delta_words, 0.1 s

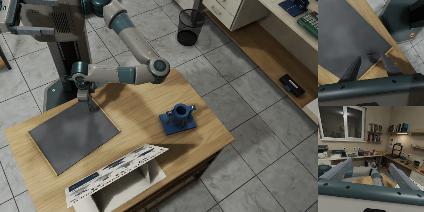R -315 691 769, 99 7 9, 9 6 -99, 128. L -245 1184 707, 0 100 0, -4 0 100, 69. Base. Camera 2052, 8 85 51, 100 -10 0

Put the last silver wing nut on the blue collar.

R tipaway 0 L down 13 close 17 B500500500
